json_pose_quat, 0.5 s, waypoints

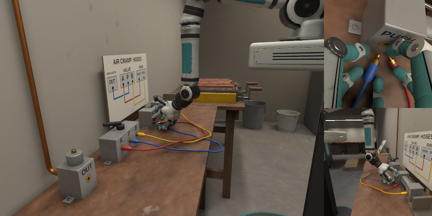R 608 102 31, 73 -5 -68, -27 -93 -23, 49, tips 0 -33 146, 31 -10 146, 19 26 147, -18 26 146, -30 -10 146. Base. Camera -12 891 380, 58 -77 -27, -80 -60 -4
{"arm": {"position": [0.608, 0.102, 0.031], "rotation": [0.050, -0.900, 0.175, -0.397], "gripper": 0.049, "thumb": [0.000, -0.033, 0.146], "index": [0.031, -0.010, 0.146], "middle": [0.019, 0.026, 0.147], "ring": [-0.018, 0.026, 0.146], "little": [-0.030, -0.010, 0.146]}, "base": [0.000, 0.000, 0.000]}

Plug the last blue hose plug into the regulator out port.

{"arm": {"position": [0.608, 0.102, 0.023], "rotation": [0.050, -0.900, 0.176, -0.396], "gripper": 0.033, "thumb": [0.000, -0.024, 0.145], "index": [0.021, -0.007, 0.144], "middle": [0.013, 0.018, 0.145], "ring": [-0.013, 0.018, 0.145], "little": [-0.021, -0.007, 0.145]}}
